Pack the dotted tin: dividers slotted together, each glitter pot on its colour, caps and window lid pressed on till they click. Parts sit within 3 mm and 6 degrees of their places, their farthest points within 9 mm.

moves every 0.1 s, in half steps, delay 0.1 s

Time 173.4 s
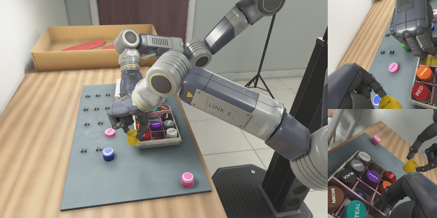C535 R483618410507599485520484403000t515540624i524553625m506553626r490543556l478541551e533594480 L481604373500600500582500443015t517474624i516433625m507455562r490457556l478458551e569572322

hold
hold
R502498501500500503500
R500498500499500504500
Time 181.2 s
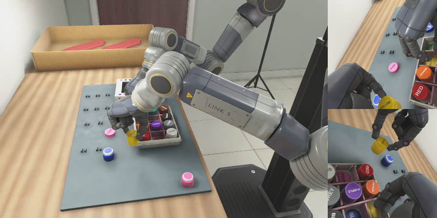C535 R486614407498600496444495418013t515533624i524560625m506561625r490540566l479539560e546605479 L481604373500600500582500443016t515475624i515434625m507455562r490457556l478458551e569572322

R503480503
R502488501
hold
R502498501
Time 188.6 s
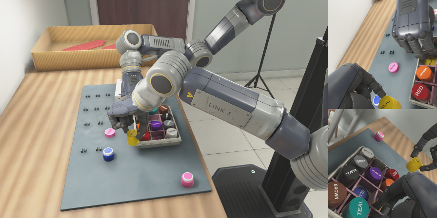C535 R483619410503599488522487403001t515538625i524554626m506553626r490540566l479539559e534595480 L481604373500600500582500443015t516474624i515433626m507455562r490457556l478458551e569572322

Rt501516495i499493498m499497497r500500497
R502496501t501514495m499495497l501500497
Ri498493497r500500497
R502494501t501512496r500500497l501501498 Lt499490498i502511497
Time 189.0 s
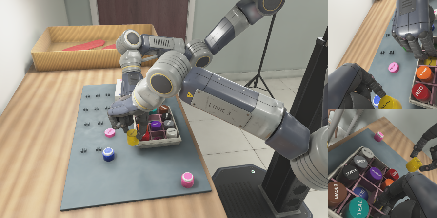C535 R483619410503599488521487403000t515541624i524554626m506554625r490540563l479539557e534595480 L481604373500600500582500443015t516474624i515433626m507455562r490457556l478458551e569572322

R502494501r500500497l500500498
hold
Rr500500497l500500498
hold
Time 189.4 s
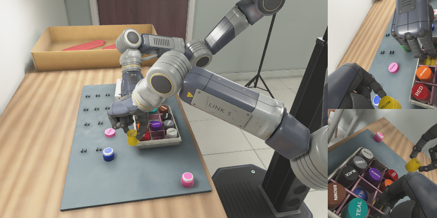C535 R483619410502599488522487403000t515541624i524554625m506554625r490540560l479540555e534595480 L481604373500600500582500443016t515475625i515434625m507455562r490457556l478458551e569572322

hold
R500498503498500496500t502518493i498491496m500492496r500501498l500501498
R500498503498502490500t502519492i498490496
R500496503498502490500m500491496
R502496501498502493500r499501499l500501499
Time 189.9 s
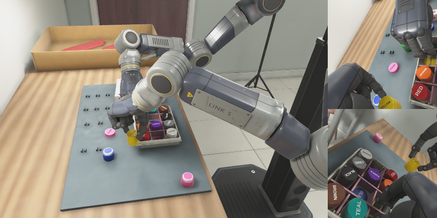C535 R483618411506599487520486403000t515541624i524554625m506554625r491541558l479541552e533594480 L481604373500600500582500443016t515475625i515434625m507455562r490457556l478458551e569572322

R502496501
hold
Rm498491495r500502499
hold
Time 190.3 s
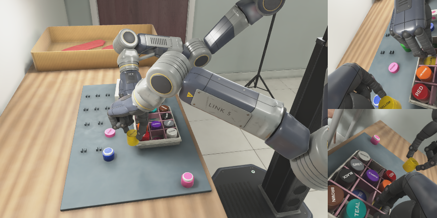C535 R483618411509599486519484403000t515542624i524554625m507554625r490541557l478542551e533594480 L481604373500600500582500443016t515475625i515434625m507455562r490457556l478458551e569572322

hold
R503500503497500500500
R503502503495502503500
R503504503496502505500
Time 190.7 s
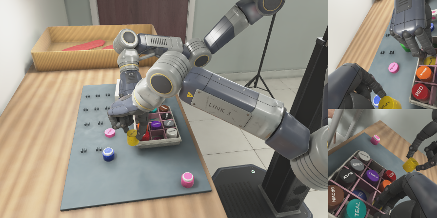C535 R483618411509599485519484403000t515542624i524554625m506554625r490543556l478542551e533594480 L481604373500600500582500443016t515475625i515434625m507455562r490457556l478458551e569572322

R503504503499500504500
R503504503499500504500
R503506503499500504500
R502506501
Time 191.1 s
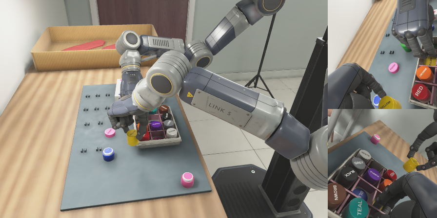C535 R483619411506598483519483403000t515542624i524554625m506554625r490543556l478542551e535596481 L481604373500600500582500443016t515475625i515434625m507455562r490457556l478458551e569572322

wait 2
R502502501t501514495i498492497m500493497
Rt500505499i499497499m500498499
R502500501t500499500i500501500m500501500
Rt500498500i500502500m500502500
Rt500497500i500503500m500503500
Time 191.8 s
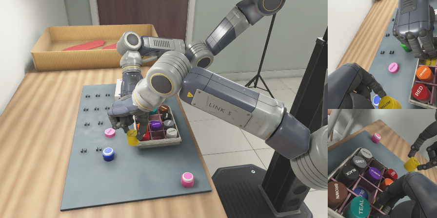C535 R483620411504598483519483403001t515540624i524556626m506556625r490543556l478542551e535596481 L481604373500600500582500443016t515475625i515434625m507455562r490457556l478458551e569572322

Rt500496500i500504500m500504500
Rt500495500i500504500m500504500r500498504l500499501
Rr500499503l501498505
Rt500497500r500498507l500499504
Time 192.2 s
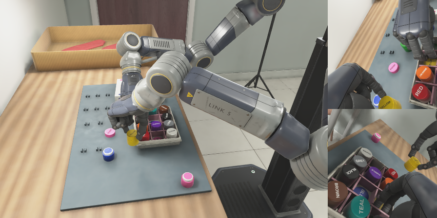C535 R483620411504598483519483403008t515536624i524559625m506559625r490543557l478542551e535596481 L481604373500600500582500443016t515475625i515434625m507455562r490457556l478458551e569572322

Rl500499503
Rr500500504l500500502
Rr500500502
R503496503r500500502l500500502
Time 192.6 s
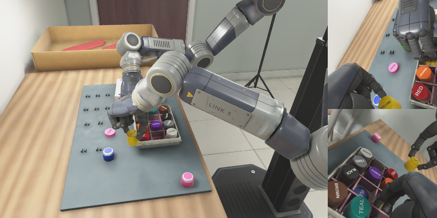C535 R483620411504598483519483403012t515534624i524561625m506561625r490541563l478540556e535596481 L481604373500600500582500443016t515475625i515434625m507455562r490457556l478458551e569572322

hold
Rr500500502l500500502
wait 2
R502484501
R502468501l501499501
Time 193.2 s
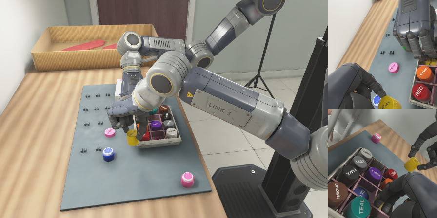C535 R483620411504598483519483403012t515534624i524561625m506561625r490541566l478540559e535596481 L481604373500600500582500443016t515475625i515434625m507455562r490457556l478458551e569572322

R500446503500502500500
R501434508500506500500t500496500i499504500m500504500
R496440523502516501500t500487500i499512500m500512500
R493460539504528501500t500487500i500513500m500513500e501504527 L502498504
